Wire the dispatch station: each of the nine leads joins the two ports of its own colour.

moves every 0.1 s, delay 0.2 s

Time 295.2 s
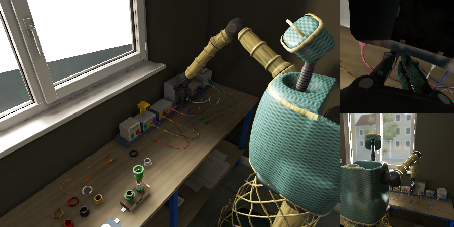C536 R523767647489599509562500578016e600615618

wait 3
R500499499500500500514
hold
hold
R500500500
R501499500
R502495499501500501500
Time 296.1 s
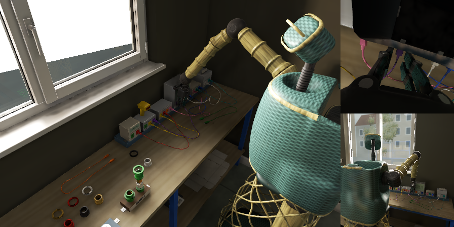C536 R523767647489599509562500578030e600615618

R504489496501499501500
R509483492501497501500
R515480490500494500500
R521483489499485499500
R527490489499475498500
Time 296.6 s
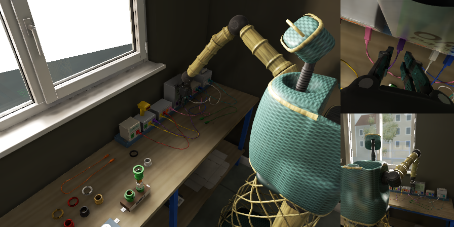C536 R527760644487599509558500581030e604607616

R529497491499469498500
R529502491499467498500e541508530
R529503490499466497500e540512529
R530505491499465497500e537512525
R533508490499465497500e533512521
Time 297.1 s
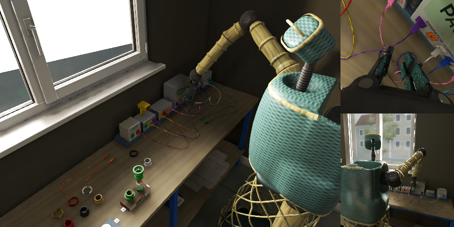C536 R543759639489599501506499600030e623607628

R535511489500467498500e530511518
R534515489500472498500
R532517490500478498500
R525517492500486499500
R517514494500492499500
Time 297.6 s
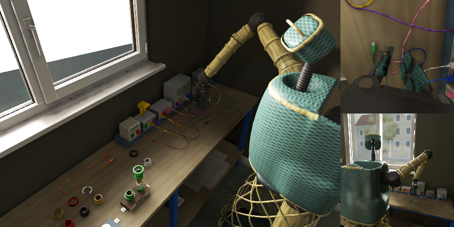C536 R561765633493600496452500588030e637612637

R510509496
R505504499
R502500499500500500500
R500499499
hold
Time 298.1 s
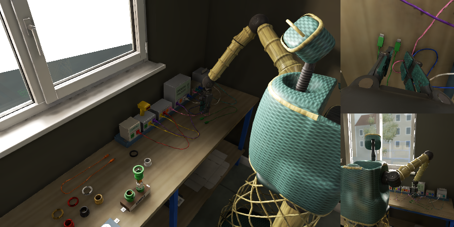C536 R566770632494600496445500584030e638614637

hold
hold
R500502500
R501510500500498500500
R502519500500497500500e493513504
R502525500500497500500e490516504
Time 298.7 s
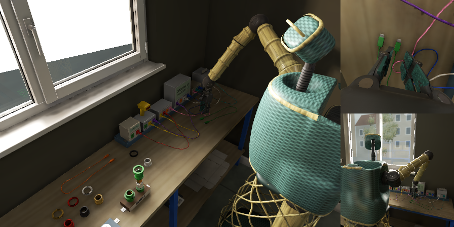C536 R567772632494600496444500583030e637615638

R502526500500497500500e487517503
R502521499e489514502
R501515499e491510501
R500510499e494506501
R500505500e497503500
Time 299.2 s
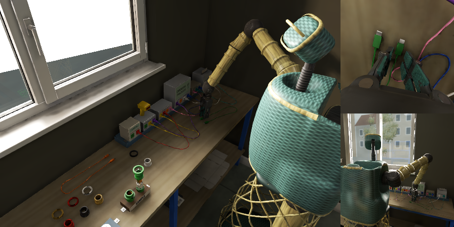C536 R567783632495600495441501581030e633622639

R500505500500500500500e499504501
Re501504502
hold
R501504499
hold
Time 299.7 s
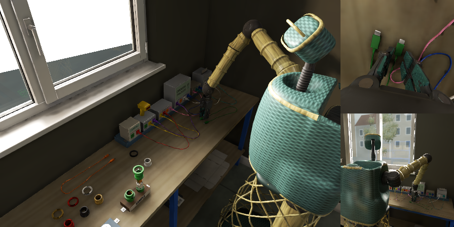C536 R567784632495600497441499581030e630622639

hold
hold
R501504499499500500470
hold
hold
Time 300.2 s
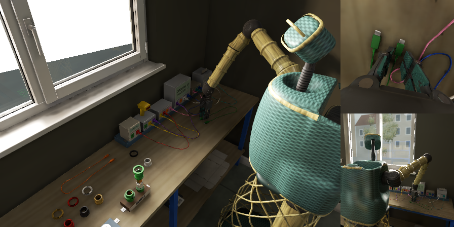C536 R567784632495600497441499581026e629622638

hold
hold
hold
R501498498
R499491498
R493484498
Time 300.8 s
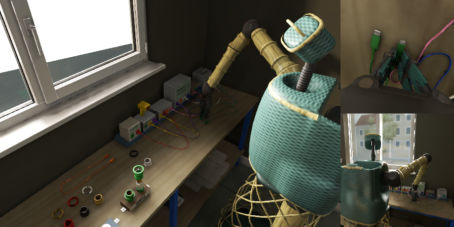C536 R567784632495600497441499581016e630622638

R486478497499501500500
R477475495500501500500e501492497
R469474494500502500500
R463472492500502500500
R459471489500502500500
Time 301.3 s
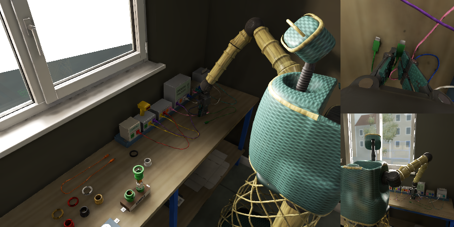C536 R561775631494600496442500581016e632618638

R454472483500504500500
R451475476500505500500e471492482
R450481470501505500500e466494479
R451487466500506500500
R453491464500509501500
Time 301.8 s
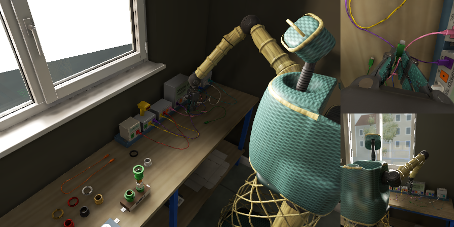C536 R538760623495600496447501585016e622613631

R455493462500512501500
R456495458500517501500e458495465
R458497456500523501500e457495460
R463500457500529501500e457492453
R467501459500533502500e460490449
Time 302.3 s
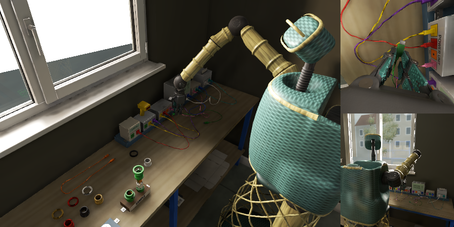C536 R510755600494600498470500596016e594610610

R472501462501534502500
R476501464501535502500
R477504466501535502500
R476509466500533501500
R474518472500525501500
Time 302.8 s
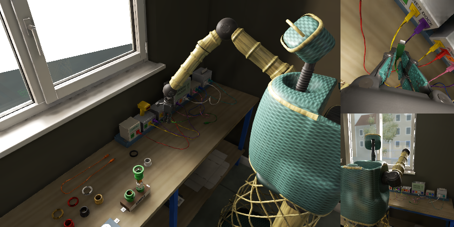C536 R495756581491600503526500597016e577606586

R473526482501516501500
R474524496501508501500e481529490
R476514507e490525505
R482506512e495518510
R488502510e498511508
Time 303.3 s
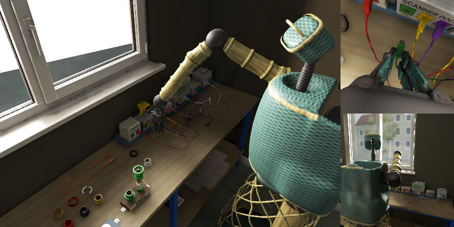C536 R480766570492599507562499578016e561618568

R492499506e499506505
R495500503e499503501
Re499501499
hold
hold
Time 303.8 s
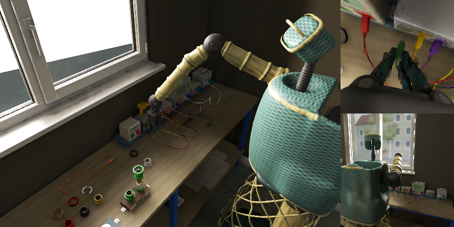C536 R474767573491599507562500579016e561622570

hold
hold
hold
hold
hold
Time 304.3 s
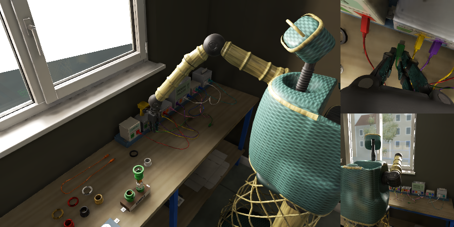C536 R474767573491599507562500579016e561621570

hold
hold
hold
hold
hold
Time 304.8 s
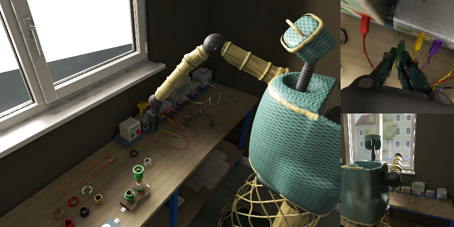C536 R474767574491599507562500579016e561621570

hold
hold
hold
hold
hold
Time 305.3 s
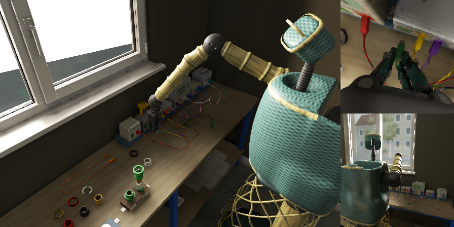C536 R474767574491599507562500579016e561621570

hold
R499499500
R493498502
R487497504
R488498505
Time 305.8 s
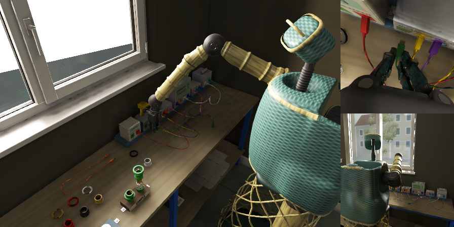C536 R474767574491599507562500579016e561621570

R492499504
R494500504
R494500504
R495499504
hold
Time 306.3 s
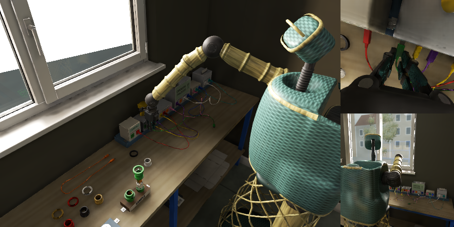C536 R469767576492599507562500579016e560625571

hold
hold
hold
hold
hold
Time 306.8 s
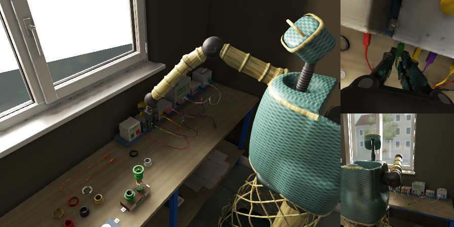C536 R469766576492599507562500579016e560626572

R496500503
R494500505501500502500
R492500506502500503500
R492500506503500504500
R493499505
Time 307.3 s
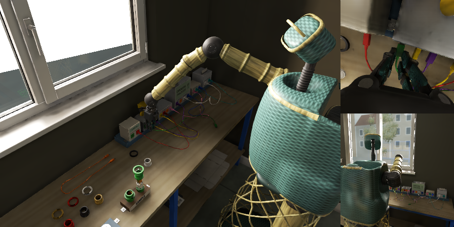C536 R468766576492599507562500579016e559626572

R493499505502499503500
hold
hold
R497499503
R500499500
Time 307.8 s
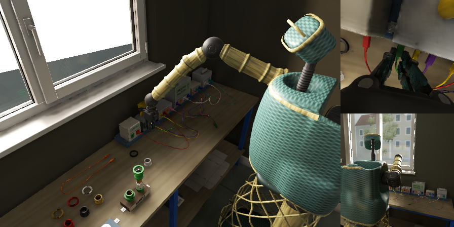C536 R468767577490599508562500578016e559626570

hold
R500498500501500501500
R500498500
hold
R500500500500500500500
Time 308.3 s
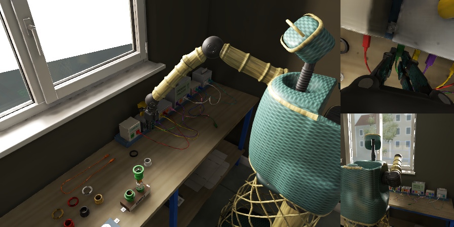C536 R468767577488599509562500579016e559625569

hold
hold
hold
R500500500500500500514
hold
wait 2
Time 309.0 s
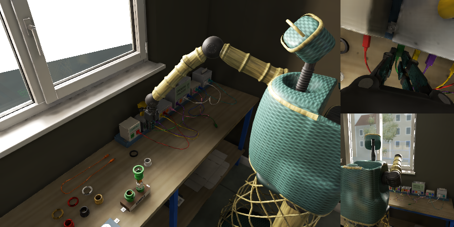C536 R468767577489599509562500579024e559625570

R501499499
R502496498
R504491497501500501500
R509484495501499501500
R515479493500497500500
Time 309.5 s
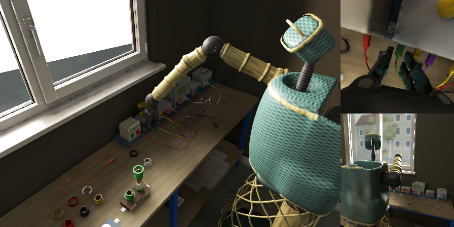C536 R468766577489599509562500579030e559624569

R527481498499489499500
R540487506499480499500
R550494514499473498500
R557499517498467497500e536486553
R559502518499465497500e540491558
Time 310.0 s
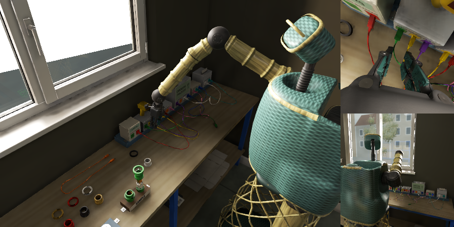C536 R480758576487599507548500588030e567611573

R559502519499464497500e542495556
R560502520499464497500e543497552
R560502519500464497500e544499549
R559502519501465497500e544501546
R559502519501465497500e545502542
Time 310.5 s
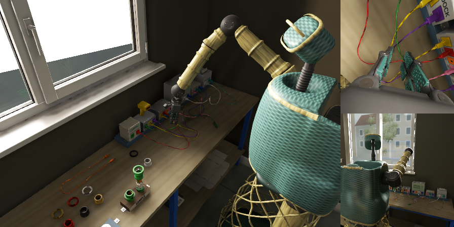C536 R514758586490599498479500598030e593604604

R559502520501464497500
R559502519501464497500
R559502519502465497500
R559502520502465498500e546500526
R559504520502465498500e547502525
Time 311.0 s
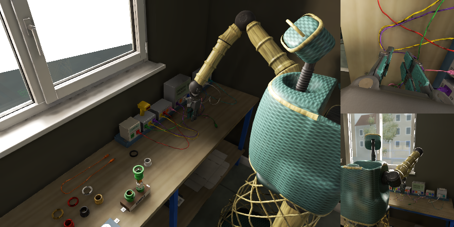C536 R543759596495600496427499569030e613604620

R559509519502466498500e541503520
R551514517502471499500e530504514
R540517513502477499500e520506511
R530518509502484499500
R521517507501489499500
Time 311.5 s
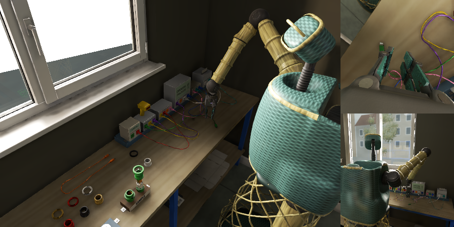C536 R576764607499600499400499509030e637606633

R513511504501493499500
R507506502
hold
R500500500500500500500
hold
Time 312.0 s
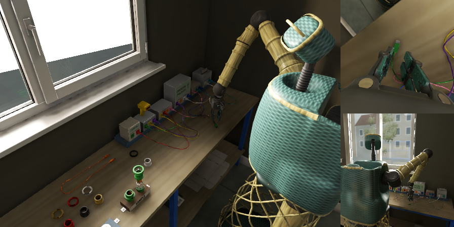C536 R585770609500600500400500493030e638608634

R500500500
hold
R501508500500499500500
R502518502e493514506
R503524503500499500500e490520507
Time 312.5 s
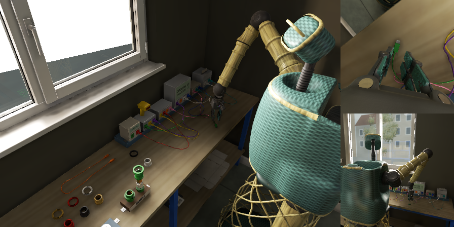C536 R585771609500600500400500493030e637609635

R502526503500498500500e488520506
R502523501e489518505
R501517500e492515504
R500510500e495509502
R500506500e498506501
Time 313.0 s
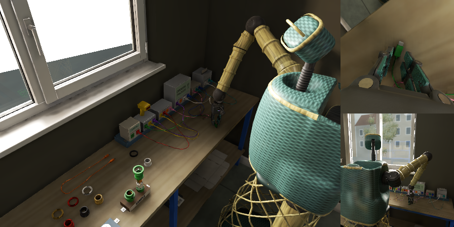C536 R586782611500600500400500491030e633617637

hold
hold
hold
hold
hold
R500502500500500500490
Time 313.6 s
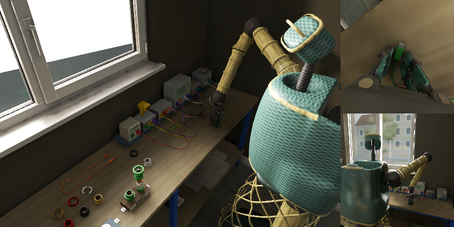C536 R586785611500600500400500491030e632620638

R500502500500500499490
R500502500500500499472
hold
hold
hold
R500498500
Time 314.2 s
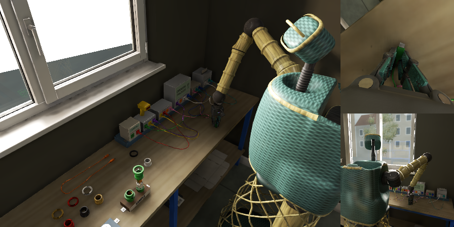C536 R586785611500600500400500491016e631620638

R500491500500501500500
R500480500500503500500
R500469499500507500500e518476496
R499460498500511500500e524472494
R497453498500517500500e527467490
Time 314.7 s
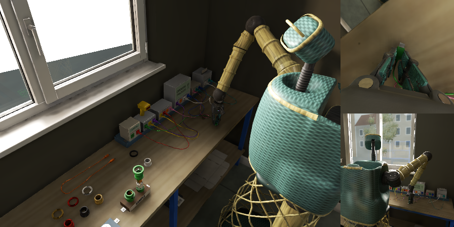C536 R586779611500600500400500494016e633616637

R489452493500523500500e519467486
R473459482500529499500e496472482
R459472472500533499500e470480477
R451486467500533499500
R448495465500531500500
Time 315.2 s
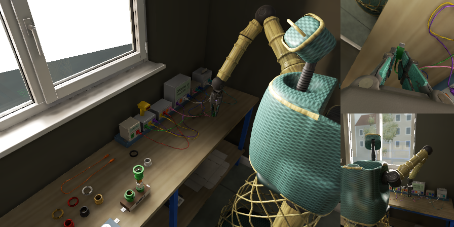C536 R576755604500600500409500541016e637597627

R449498465500530501500e446497470
R449498466500530501500e450499469
R449498465500531501500e452500466
R448498465500531501500
R447497465500530501500
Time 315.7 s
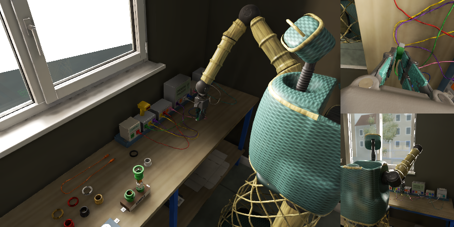C536 R550753587501600500442500582016e613595614

R448497465500530501500
R449498466500530500500e462505462
R448498466500531500500e464508463
R447499468500532501500e465509461
R447501473500533501500e467511462
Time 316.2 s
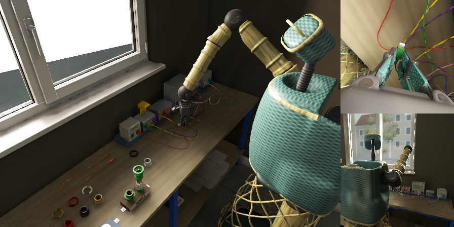C536 R522752568501600500496500600016e589596593

R448507483500533501500e469518468
R449514491500530501500e470525474
R448519493500521501500e470533479
R446521487501512501500e470538480
R446520479501506501500e471542481
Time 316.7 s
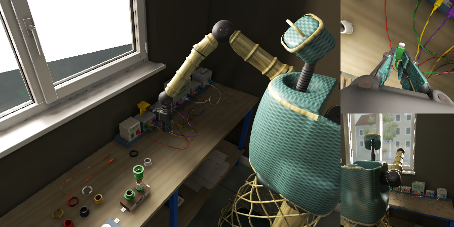C536 R490757556501600499555500584016e568609573

R448517474501504501500e477547493
R452515477e481550500
R457513487500501502500e486548505
R464508499500501502500e489541505
R472504508e492530502
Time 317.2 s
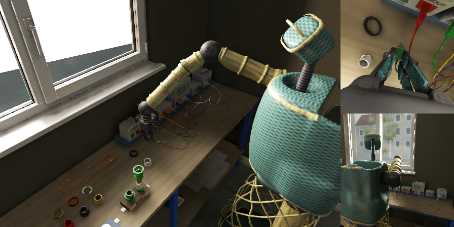C536 R463766545501600500561500579016e555635569

R480502511
R488501510
R494500507
R497500504500500500500
hold
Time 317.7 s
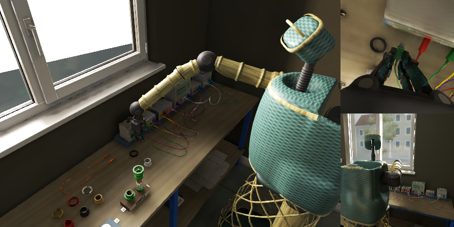C536 R453767549500600500562500579016e553645569

hold
R500499500
hold
hold
hold
R493499503
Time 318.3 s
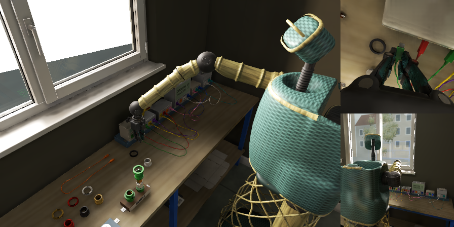C536 R453767549500600500562500579016e553646569

R487499506
R489500506
R492500505
R494500504
R494499504
